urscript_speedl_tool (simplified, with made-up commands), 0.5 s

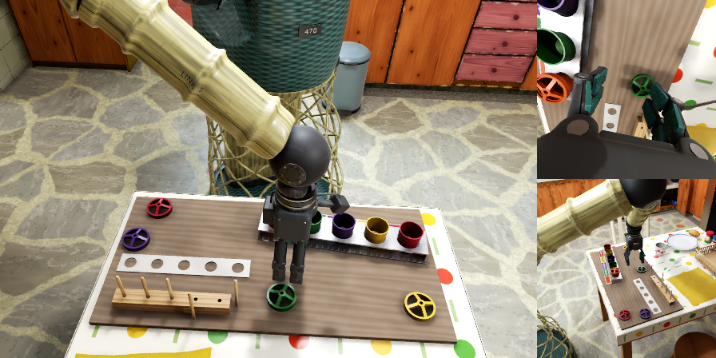R 50 613 459, 0 100 0, -16 0 -99, 69. Camera 1401, 1 68 73, 100 -2 0

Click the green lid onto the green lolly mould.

speedl(in_tool([0.011, 0.068, 0.055, 0.00, 0.00, 0.00]), a=5)
rq_move(97)
